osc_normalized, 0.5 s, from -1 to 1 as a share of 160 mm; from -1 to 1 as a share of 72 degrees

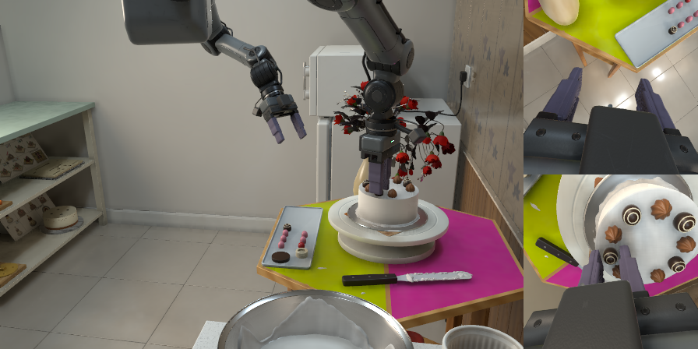R 456 -258 158, 1 0 -100, 66 75 0, 24. L 299 110 183, 32 -53 -78, -85 -52 0, 70. Base. Camera 150 -1261 553, 4 94 -33, 100 -5 -3

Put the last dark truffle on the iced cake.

[-0.003, 0.002, 0.137, 0.000, 0.000, 0.000, 0.37, 0.000, 0.000, 0.000, 0.000, 0.000, 0.000, -0.50, 0.000, 0.000, 0.000]
